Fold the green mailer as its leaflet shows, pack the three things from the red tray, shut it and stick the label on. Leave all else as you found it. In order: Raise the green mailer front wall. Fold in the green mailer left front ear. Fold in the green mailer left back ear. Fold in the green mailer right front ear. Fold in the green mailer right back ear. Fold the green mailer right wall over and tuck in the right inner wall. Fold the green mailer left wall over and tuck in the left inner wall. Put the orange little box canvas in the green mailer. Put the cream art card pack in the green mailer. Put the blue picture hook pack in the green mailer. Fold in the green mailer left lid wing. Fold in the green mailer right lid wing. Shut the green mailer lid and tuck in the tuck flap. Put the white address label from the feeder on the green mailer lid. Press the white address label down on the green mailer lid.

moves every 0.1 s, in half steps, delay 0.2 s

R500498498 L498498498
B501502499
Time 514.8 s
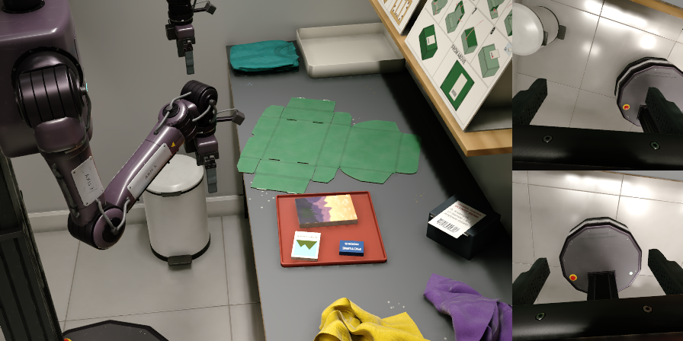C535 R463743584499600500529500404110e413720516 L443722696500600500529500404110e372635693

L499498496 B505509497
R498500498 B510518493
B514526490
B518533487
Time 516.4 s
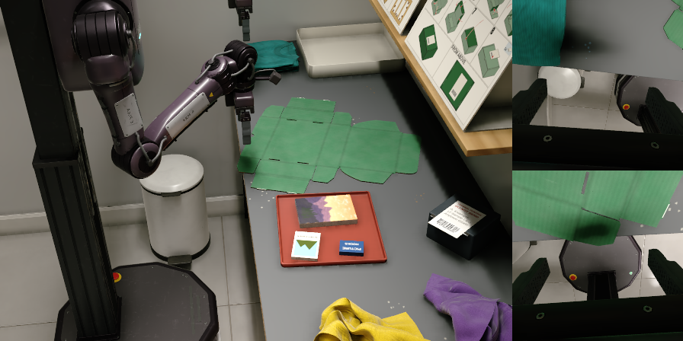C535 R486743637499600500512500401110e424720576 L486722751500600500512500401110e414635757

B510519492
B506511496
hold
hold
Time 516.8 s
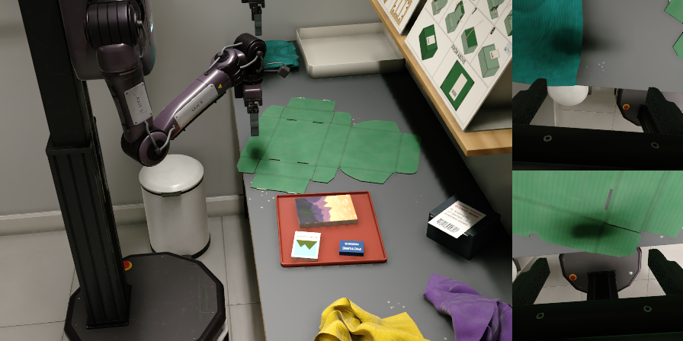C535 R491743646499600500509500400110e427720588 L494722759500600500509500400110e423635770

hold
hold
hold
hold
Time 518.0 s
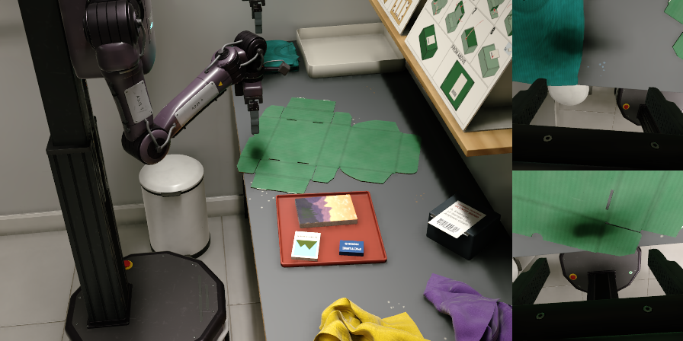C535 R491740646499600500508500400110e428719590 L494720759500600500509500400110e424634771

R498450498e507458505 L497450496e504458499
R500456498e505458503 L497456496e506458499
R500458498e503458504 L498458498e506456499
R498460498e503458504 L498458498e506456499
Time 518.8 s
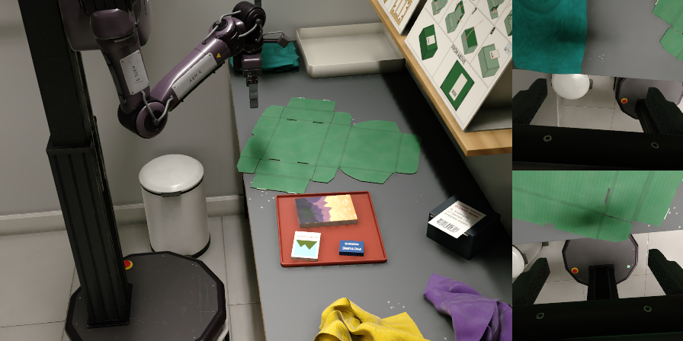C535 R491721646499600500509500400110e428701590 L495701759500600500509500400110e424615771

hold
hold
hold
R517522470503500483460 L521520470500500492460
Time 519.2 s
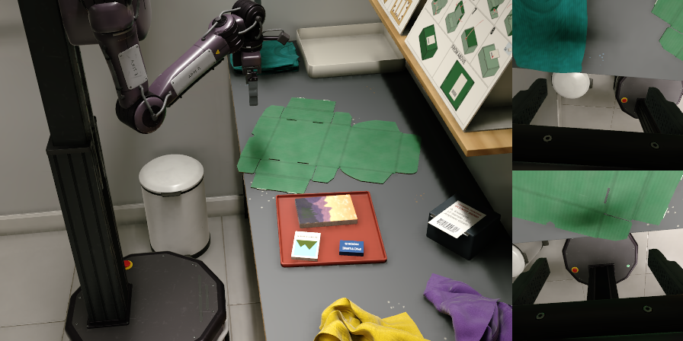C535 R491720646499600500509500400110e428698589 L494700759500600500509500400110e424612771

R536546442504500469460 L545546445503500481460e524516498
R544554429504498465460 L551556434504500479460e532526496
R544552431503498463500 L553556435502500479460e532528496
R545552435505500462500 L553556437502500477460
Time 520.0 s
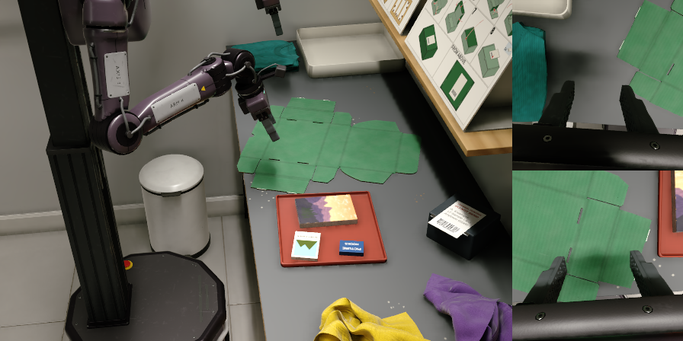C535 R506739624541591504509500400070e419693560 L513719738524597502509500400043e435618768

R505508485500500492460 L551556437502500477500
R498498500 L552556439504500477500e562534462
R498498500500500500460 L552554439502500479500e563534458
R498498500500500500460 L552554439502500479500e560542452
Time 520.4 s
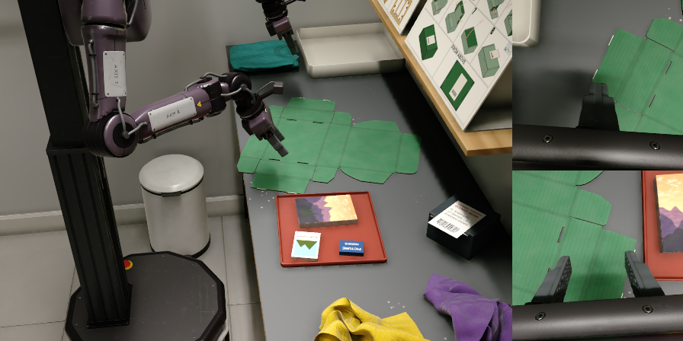C535 R511744617553585505510500401052e419688549 L524732725539592504510500400000e447624763

R498498498500500500470 L548550442502500479500e550544454
L528530462501500486500
L508508486
hold
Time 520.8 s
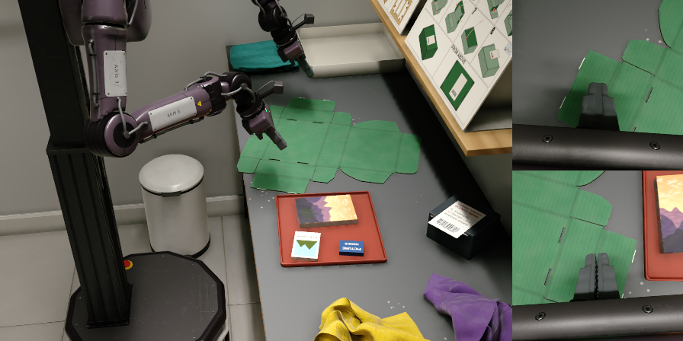C535 R511744617553585505510500401000e419688549 L535744712552586505509500400000e459633753

hold
hold
hold
Re513498493
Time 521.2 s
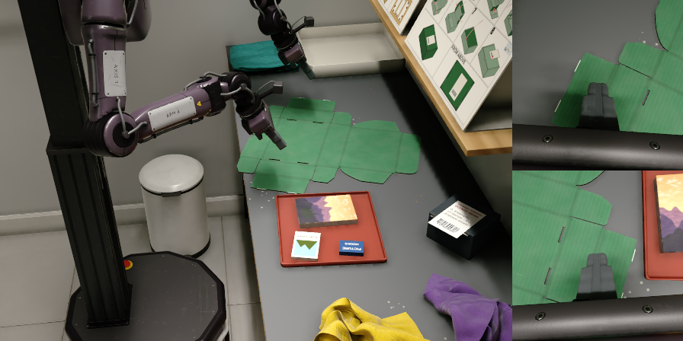C535 R510744617553585505510500401000e419688549 L535744712553585505510500400000e460634752

Re532486478
R498500500e545478469
Re549474468
Re550474472
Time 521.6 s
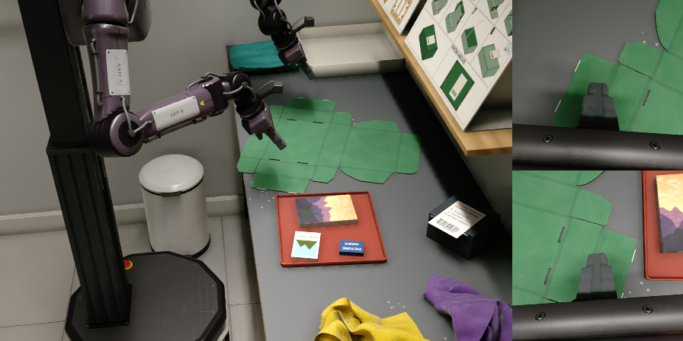C535 R511744617553585505510500401000e422687546 L536744712553585505510500400000e460634752

Re549474477
Re547472481
R496498499e548470485
Re548470487
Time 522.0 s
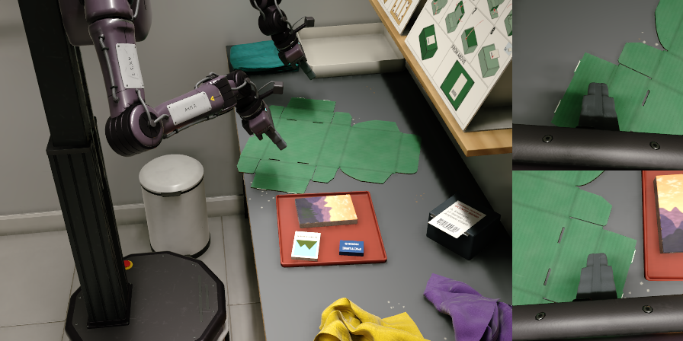C535 R511744617553585505510500401000e434680539 L536744712553585505510500400000e460634752

R498500498e549472491
R498500498502502502500e550470495
Re538476499
R498500500500500500500
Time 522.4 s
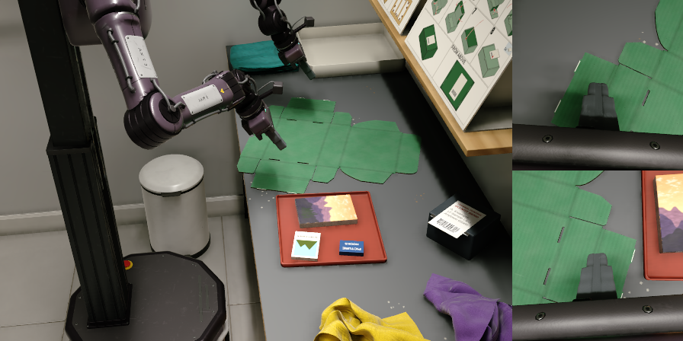C535 R511744617553585505510500401000e444673535 L536744712553585505510500400000e460634752

hold
hold
hold
hold
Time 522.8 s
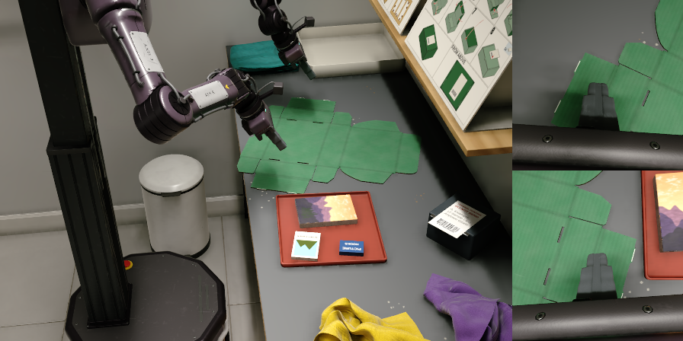C535 R511744617553585505510500400000e449669535 L536744712553585505510500400000e460634752

Le494516501
Le481528510
Le474540511
Le471544509
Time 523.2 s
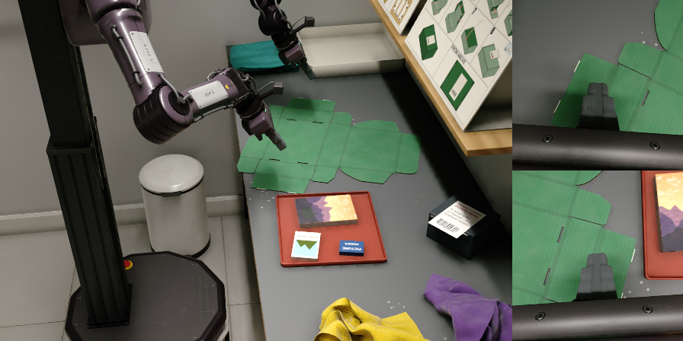C535 R511744617553585505510500400000e449669535 L536744712553585505510500400000e459635753

Le473542507
Le472542505
Le474542501
Le475540499
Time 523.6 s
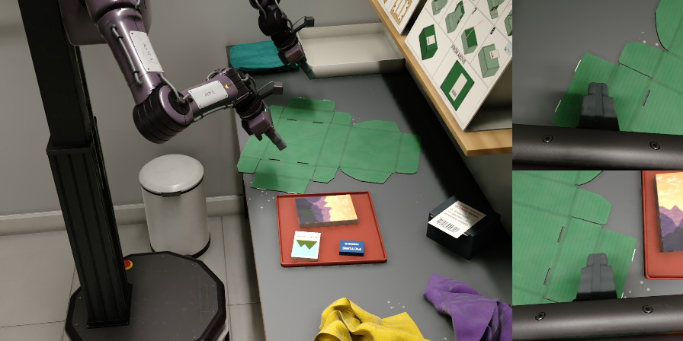C535 R511744617553585505510500400000e449669535 L536744712553585505510500400000e453644756

Le475540497
Le475542495
Le476540492
Le475542488
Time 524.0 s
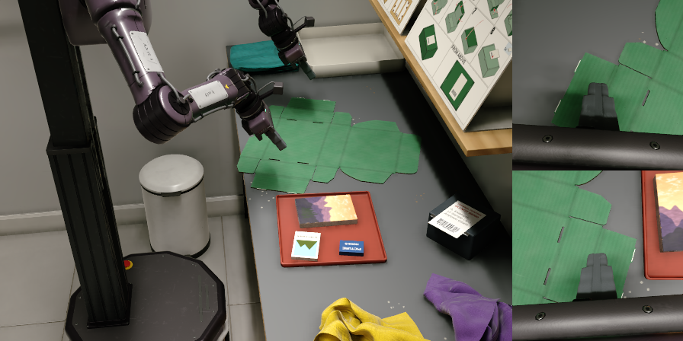C535 R511744617553585505510500400000e449669535 L536744712553585505510500400000e446653756

Le475542486
Le477542484
Le476542482
Le476542478
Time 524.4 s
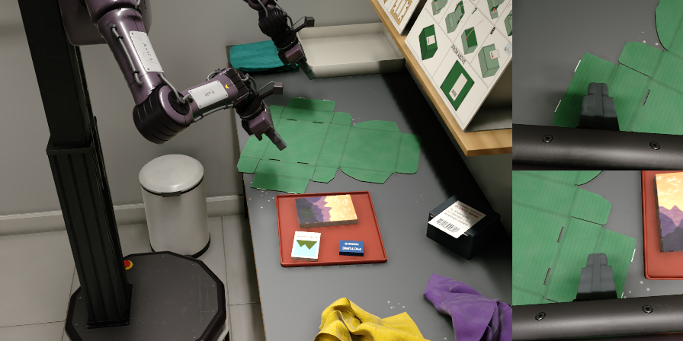C535 R511744617553585505510500400000e449669535 L535744712553585505510500400000e440661755

Le475542476
Le474542472
Le476540470
hold
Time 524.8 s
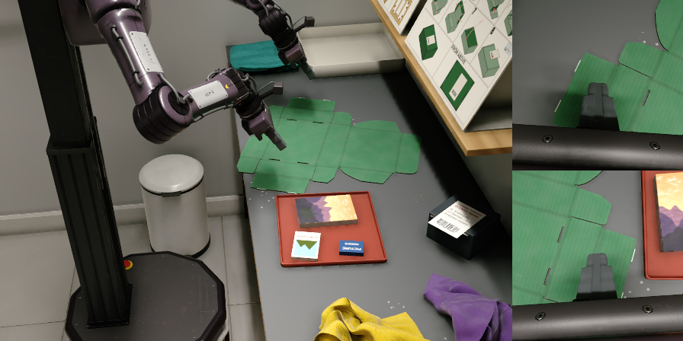C535 R511744617553585505510500400000e449669535 L535744712553585505510500400000e434670751

hold
hold
hold
hold
R524528489500500502500 L527526493500500502500
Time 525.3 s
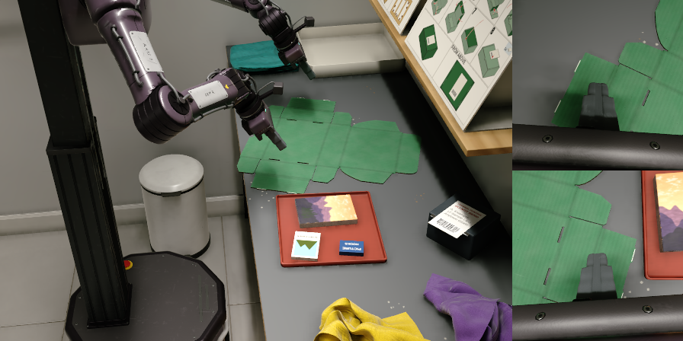C535 R511744617553585505510500400000e449669535 L536744712553585505510500400000e430675748

R553556480 L555556488
R567568477501500504500 L568568485500500502500
R565568476 L569566487500500502500
R555564479500500502500e524512532 L559564487498500502500
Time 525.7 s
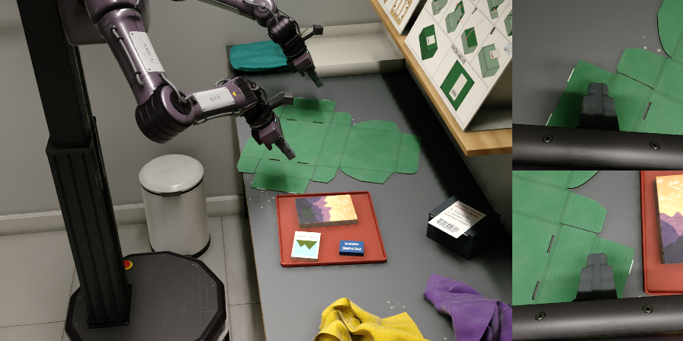C535 R518752615552585505510500400000e451671537 L543752710552585505510500400000e436677742

R544558484498500502500 L544560488498500502500
R521546492 L523546492
R500532500 L502530498
R489516506 L488516500
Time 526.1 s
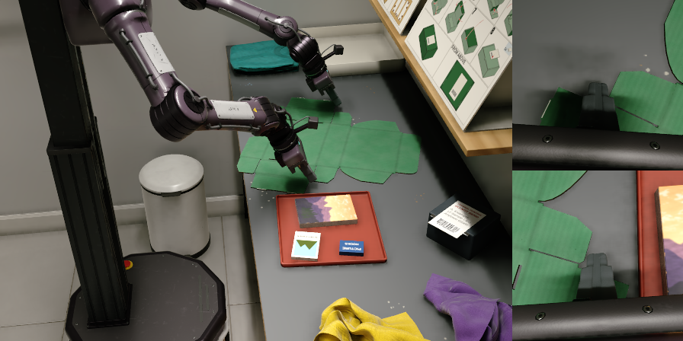C535 R530766610550587505509500400000e455674544 L556766707550587505510500400000e450679728

R487504508 L481504497
R481504510 L470500502500500502500
R478504510501498504500 L457500508
R469504510501498506500 L434502514499500504500
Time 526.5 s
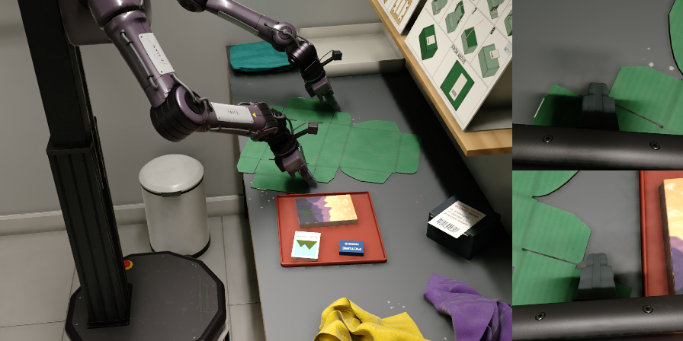C535 R530769611550586504509500400000e456675546 L554769707550586505510500400000e450680726

R463504509499500506500 L414502516499500506500
R459504510500500508500 L402502518499500506500
R459504510500498508500 L400502519499500506500e436494551
R459504510500498508500 L401502516499500506500e440488548
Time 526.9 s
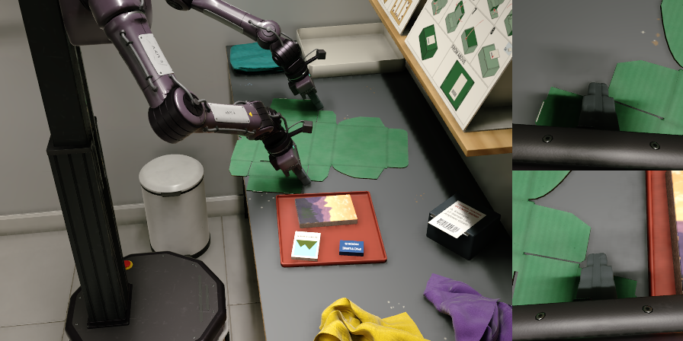C535 R525769613548587504509500400000e454676545 L539769710548588505510500400000e439681735

R461504509500500508500 L401502513499500506500e441484542
R463504511500500508500 L402500510499500506500
R462504513500500508500 L408500509499500506500
R466504513499498506500 L426500508
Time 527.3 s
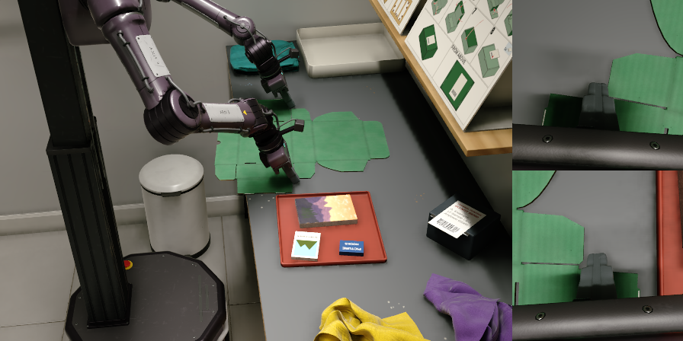C535 R518769615544590504509500400000e452677545 L517769714544590504510500400000e424679746

R473504509499498504500 L448500504501500504500
R483504505 L474500501
L492500500
hold
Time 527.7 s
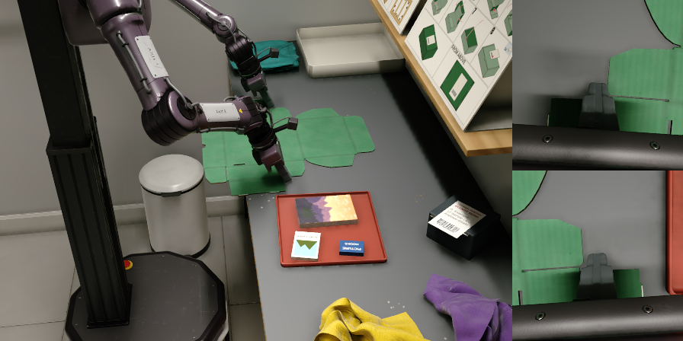C535 R513769617542591504509500400000e451677545 L503770715541591504509500400000e414674752

hold
R500458492507498503540e500484478 L493464495498500500540
R505418485513496502540e494468456 L483432485496500499540
R516420489522494500540 L461444454491500498540
R518450501533492500540 L441474424487500498540
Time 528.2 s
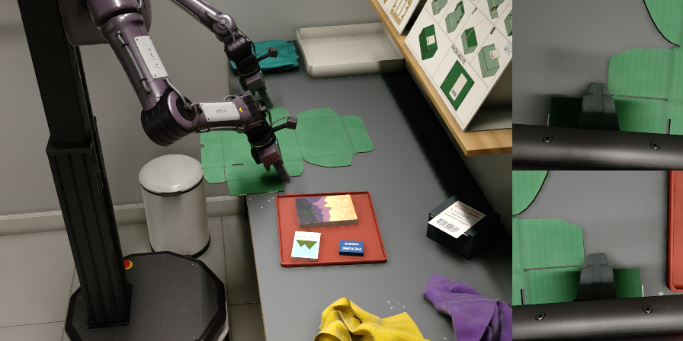C535 R513766617540591506510502401000e451676543 L502767715540591503510500400000e413673754

R522470508537490501540 L434490411485500497540
R524482510537488501540 L436494408483500497540e477502498
R525490512536488499527 L436496410483500497540e481504495
R523492512536490499500 L434496411483500497540
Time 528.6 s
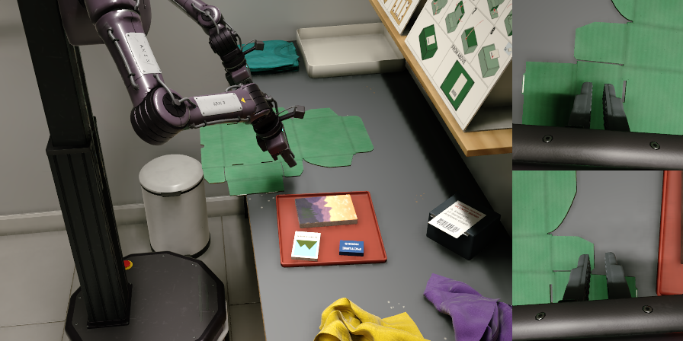C535 R517754616539588528516523404023e448670535 L491759701542591496510491401019e407670756

R521488512539490501500 L432494409483500497540
R519488513539488501500 L432494409483498497528
R521488512536490499500 L434496411485498497500
R521488512536490499500 L439500416485500497500
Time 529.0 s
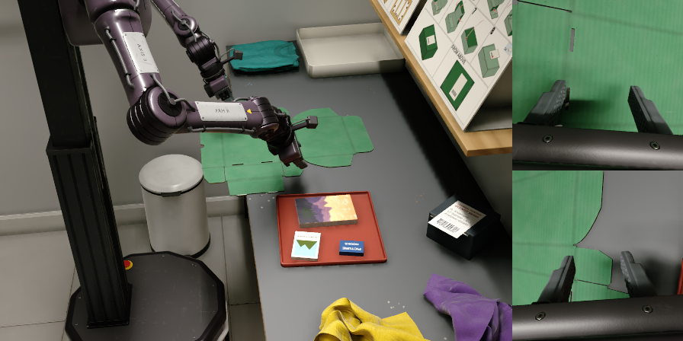C535 R522752619536576554523549416050e447669533 L477758681544589484510478403077e402672755

R523486512536490499500 L453518435487500498500
R523486512536490499500 L468538461492500500500
R519488513537488501500 L485538483
R518486511537488501500 L495530497e506510491
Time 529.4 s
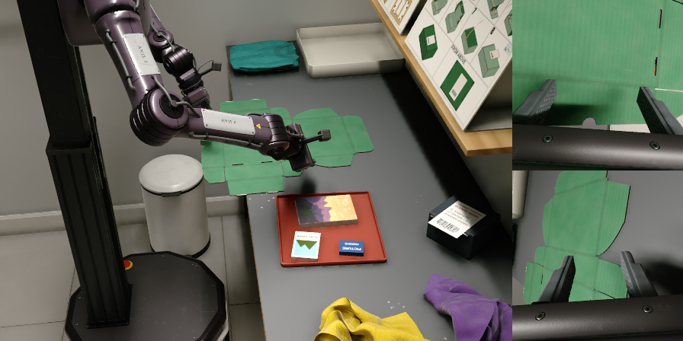C535 R528749621531557576530570435050e448671536 L464759664545586475510467406090e397677749

R520486510537490501500 L502526500
R518486509535490500500 L502526502
R511490506522494498500 L504524501
R502494502 L507522503
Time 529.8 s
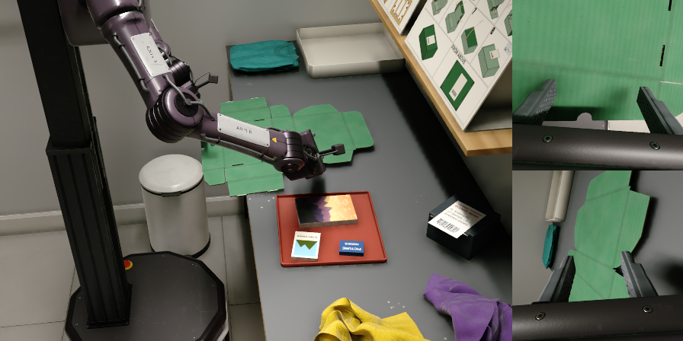C535 R532747623524533591534585460050e455674544 L462767661545585474510466406090e397680745

L502514502
hold
hold
hold
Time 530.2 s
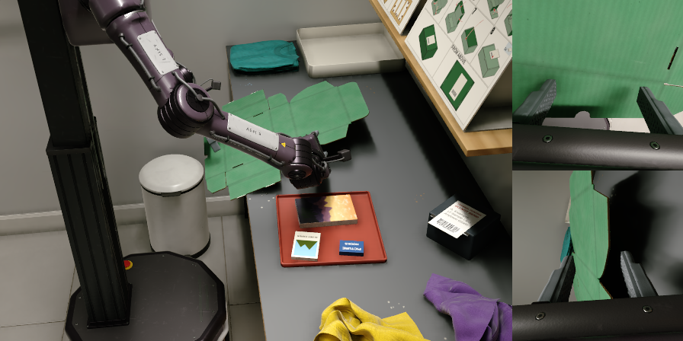C535 R534746624522524595536588469050e459675549 L464771662545585474510466406090e398681744

hold
hold
L500498500500500498500
R496496501
hold
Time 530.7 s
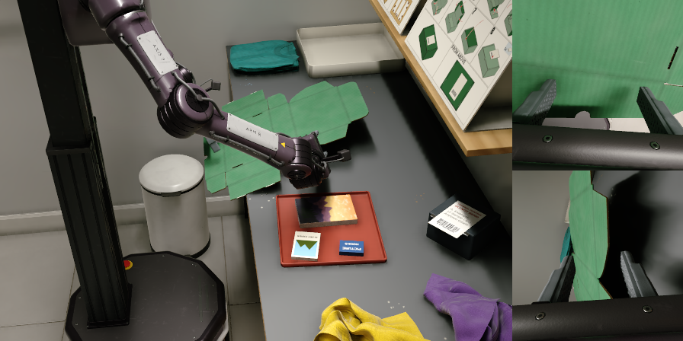C535 R534746624522524595536588469050e459675549 L463771661545585474510466406090e398681744

hold
R498500500
hold
R505506517500500502500
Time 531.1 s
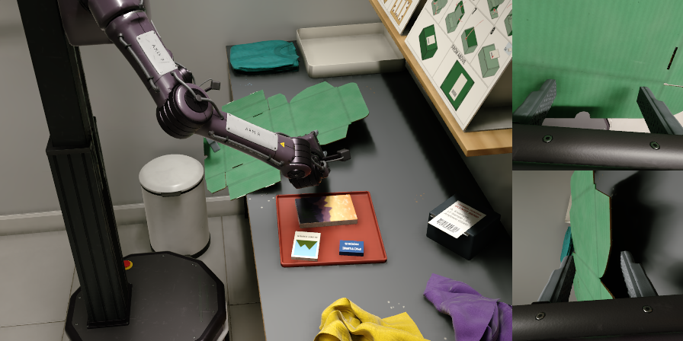C535 R534746624522524595536588469050e459675548 L463771661545585474510466406090e398681744

R517522548503498506500
R521528569503498506500
R520522574
R510512555
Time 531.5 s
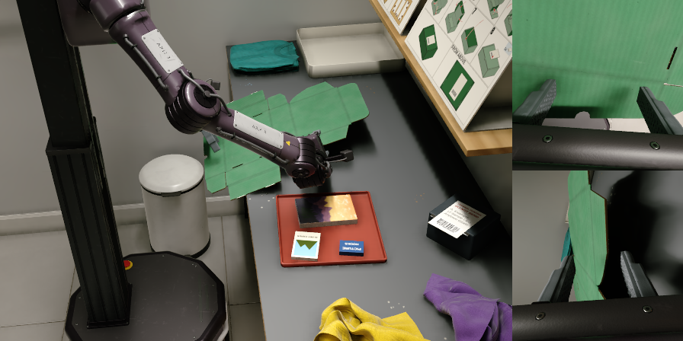C535 R536749631520523595534590471050e463676554 L463771661546585474510466406090e398681743

R500502524
R496500503 L496500499
hold
hold
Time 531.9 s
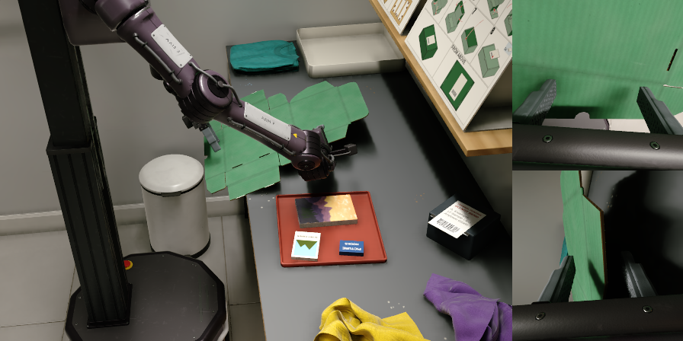C535 R539752640520523595533590471050e468677566 L464771662546585474510466407090e398681743

R498498500500500500460
R498498500500500500460
R498498500500500500460
hold
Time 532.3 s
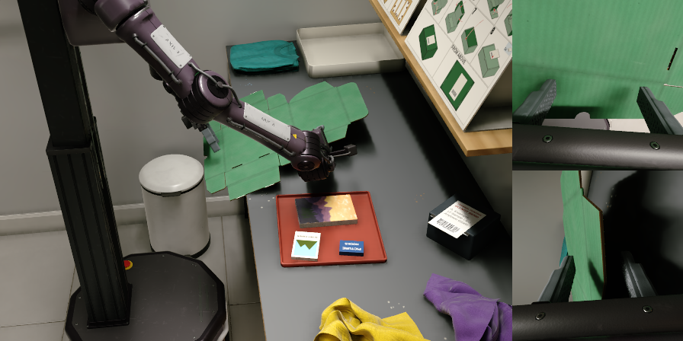C535 R539752640520523595533590471050e468677566 L463771661545585474510466406090e398681743

R498496498500500500464
hold
hold
R498500500
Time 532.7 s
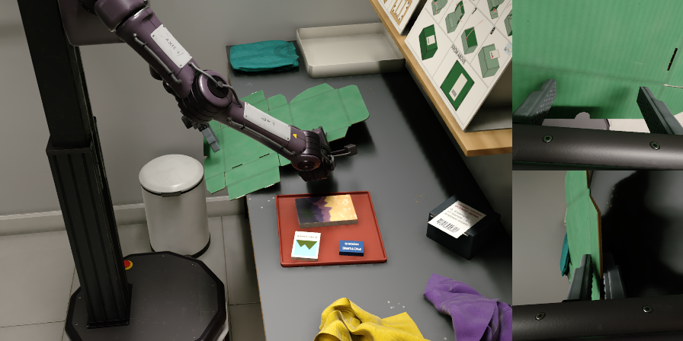C535 R539752640520523595533590471011e468677566 L463771661545585474510466407090e398681744

hold
L504484501502500500500
L511454502504500497500
R496498501499500494500 L528448507512498490500
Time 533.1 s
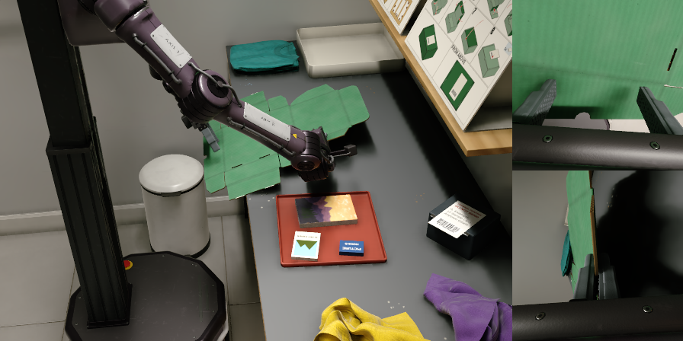C535 R539752640520523595532590471002e468677566 L463771661545585474510466406090e398681744

R496498501497500486500 L547468512523498483500
R496500503497502482500 L559482513529496480500e536530467
R494500503497502482500 L562490515529496480500
R496500503497502482500 L562494515529496480500
